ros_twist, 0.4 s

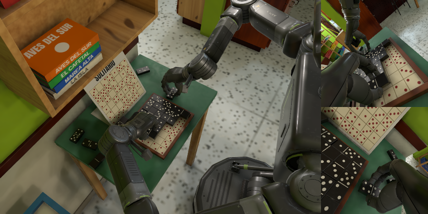R 476 -161 20, 0 0 -100, 98 -19 0, 23, tips 15 27 124, 24 64 126, 6 65 125, -10 40 61, -21 40 55. L 493 48 31, -6 -25 -97, 23 94 -26, 23, tips 15 -27 124, 24 -66 125, 6 -65 125, -10 -43 56, -22 -42 51. Base. Camera 301 473 877, 19 -53 -83, -94 -34 0

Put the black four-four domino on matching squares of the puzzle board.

right_twist: {linear: {x: -0.027, y: 0.049, z: 0.073}, angular: {x: -0.02, y: -0.06, z: -0.02}}
right_gripper: {position: 0.009}
right_thumb: {thumb_x: 0.000, thumb_y: 0.000, thumb_z: 0.000}
right_index: {index_x: 0.001, index_y: -0.002, index_z: 0.001}
right_middle: {middle_x: 0.000, middle_y: 0.000, middle_z: 0.000}
right_ring: {ring_x: 0.000, ring_y: 0.002, ring_z: -0.011}
right_little: {little_x: -0.002, little_y: 0.002, little_z: -0.006}
left_twist: {linear: {x: 0.000, y: 0.000, z: 0.000}, angular: {x: 0.00, y: 0.00, z: 0.00}}
left_gripper: {position: 0.008}
left_thumb: {thumb_x: 0.000, thumb_y: 0.000, thumb_z: 0.000}
left_index: {index_x: 0.000, index_y: 0.000, index_z: 0.000}
left_middle: {middle_x: 0.000, middle_y: 0.000, middle_z: 0.000}
left_ring: {ring_x: 0.000, ring_y: 0.000, ring_z: 0.000}
left_little: {little_x: 0.000, little_y: 0.000, little_z: 0.000}
cmd_vel: {linear: {x: 0.000, y: 0.000}, angular: {z: 0.000}}
